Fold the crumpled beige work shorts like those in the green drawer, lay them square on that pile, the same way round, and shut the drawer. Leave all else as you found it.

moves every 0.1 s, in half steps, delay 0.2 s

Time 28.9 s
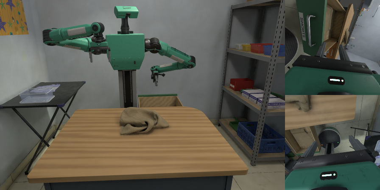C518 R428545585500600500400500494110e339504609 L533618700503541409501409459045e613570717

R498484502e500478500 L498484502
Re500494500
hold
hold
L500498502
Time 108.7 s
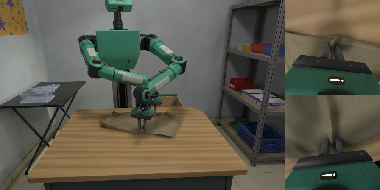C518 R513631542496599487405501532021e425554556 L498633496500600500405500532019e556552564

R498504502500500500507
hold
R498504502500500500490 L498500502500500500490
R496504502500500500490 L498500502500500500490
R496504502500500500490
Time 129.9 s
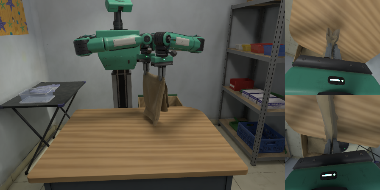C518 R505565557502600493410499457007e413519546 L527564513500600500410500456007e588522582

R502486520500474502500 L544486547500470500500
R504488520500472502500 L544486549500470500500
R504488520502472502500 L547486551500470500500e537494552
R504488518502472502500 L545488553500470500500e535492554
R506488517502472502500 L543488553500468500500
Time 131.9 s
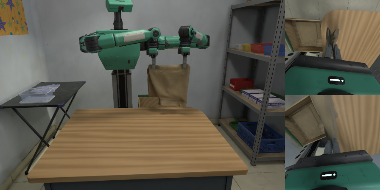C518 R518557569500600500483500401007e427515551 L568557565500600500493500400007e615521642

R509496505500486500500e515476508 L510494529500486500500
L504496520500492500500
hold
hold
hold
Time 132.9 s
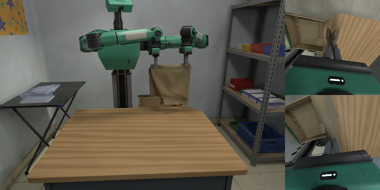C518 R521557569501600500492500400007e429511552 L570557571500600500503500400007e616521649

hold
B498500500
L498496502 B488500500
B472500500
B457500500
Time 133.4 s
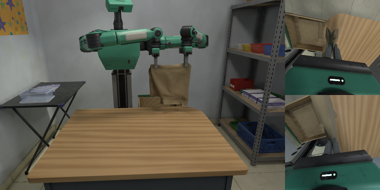C518 R521558570501600501492501400007e429511554 L570558571500600500503500400007e616521651

B447500500
B444500500
B448500501
B458500501
B472500500
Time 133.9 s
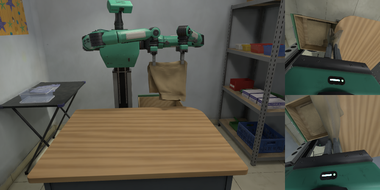C518 R519557599501600500492500400007e428511580 L569557600500600499503499400007e614521677

hold
hold
hold
hold
hold
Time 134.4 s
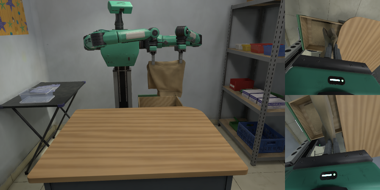C518 R519558603501600501492501400007e427512587 L568558605500600500503500400007e614521683

hold
hold
hold
hold
hold
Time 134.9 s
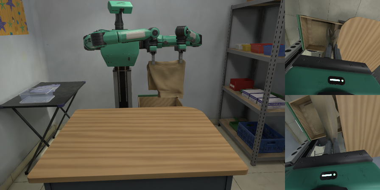C518 R519557605501600500492500400007e427511587 L568557606500600500503500400007e614521684

hold
hold
hold
hold
hold
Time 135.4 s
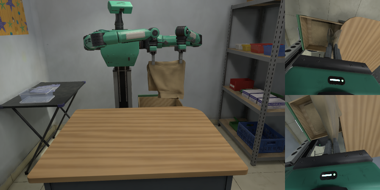C518 R519557604501600500492500400007e427511587 L568557606500600500503500400007e614521684

hold
hold
hold
hold
hold
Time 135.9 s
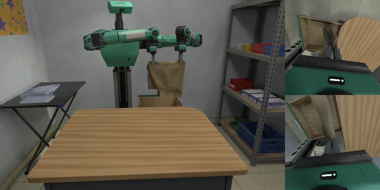C518 R519557604501600500492500400007e427511587 L568557606500600500503500400007e614521684

hold
hold
hold
hold
hold
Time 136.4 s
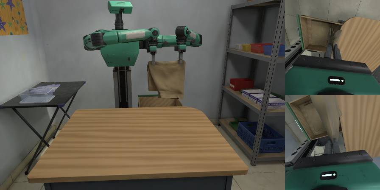C518 R519557604501600500492500400007e427511587 L568557606500600500503500400007e614521684

hold
hold
hold
hold
hold
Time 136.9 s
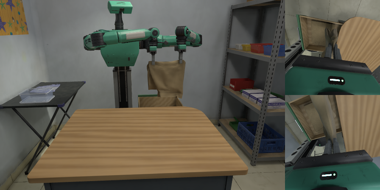C518 R519557604501600500492500400007e427511587 L568557606500600500503500400007e614521684

hold
hold
hold
hold
hold
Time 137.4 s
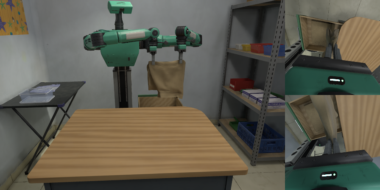C518 R519557604501600500492500400007e427511587 L568557606500600500503500400007e614521684

hold
hold
hold
hold
hold
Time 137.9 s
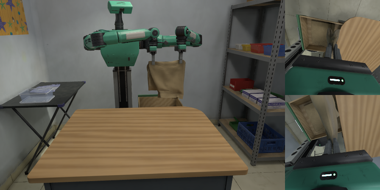C518 R519557604501600500492500400007e427511587 L568557606500600500503500400007e614521684

hold
hold
hold
hold
hold
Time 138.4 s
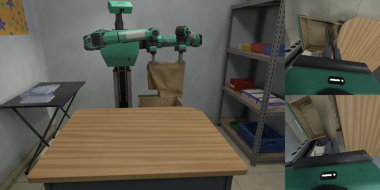C518 R519557604501600500492500400007e427511587 L568557606500600500503500400007e614521684

hold
hold
hold
hold
hold
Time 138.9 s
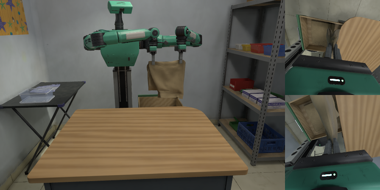C518 R519557604501600500492500400007e427511587 L568557606500600500503500400007e614521684

hold
hold
hold
hold
hold
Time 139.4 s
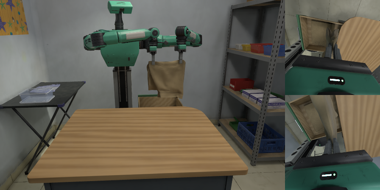C518 R519557604501600500492500400007e427511587 L568557606500600500503500400007e614521684

hold
hold
hold
hold
hold
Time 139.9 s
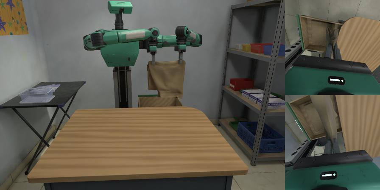C518 R519557604501600500492500400007e427511587 L568557606500600500503500400007e614521684

L496496500 B500500501
R494498501 L494496497 B500500503
R490498497500502500500 L489496493500502500500 B500500506
R485496494500504500500 L487498490500504500500 B500500508
R481496492500504500500 L484498486500506500500 B500500510
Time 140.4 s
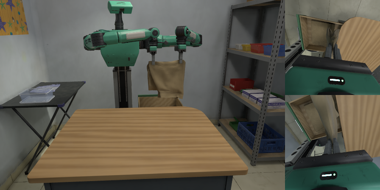C518 R519557604501600500492500400007e427512586 L568557606500600500503500400007e614521684

R479498491500504500500 L479496480500506500500 B500500513
R476498487500506500500 L475496477500506500500 B500500516
R474498485500508500500 L474496473498506498500 B500500518
R472498483500508500500 L472496471498506498500 B500500519
R468498484500508500500 L470496467500508500500 B500500521
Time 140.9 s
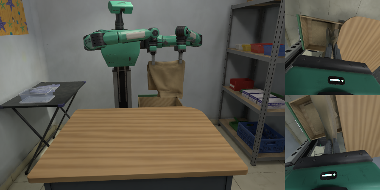C518 R519557604501600500491500400007e428512583 L568557606500600500503500400007e614521683

R466496482500508500500 L468496466500510500500 B500500522
R466496482500508500500 L468496466500510500500 B500500523
R465498480500508502500 L466496466500508500500 B500500523
R465498480500510502500 L465496464500508500500 B500500524
R465498480498510500500 L465496464498510500500 B500500524
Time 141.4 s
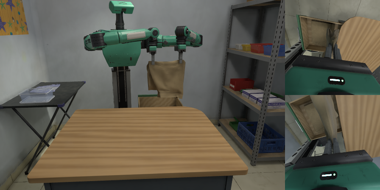C518 R519557604501600501492501400007e429512578 L568557606500600500503500400007e614521683

R467498480498508500500 L467498464498510500500 B500500523
R468498482500508500500 L468498466500508500500 B500500522
R468496482500508500500 L468496468500508500500e490496451 B500500521
R470496484500508500500 L470496469500508500500e493494459 B500500520
R472498485500508500500 L473496473500508498500 B500500519
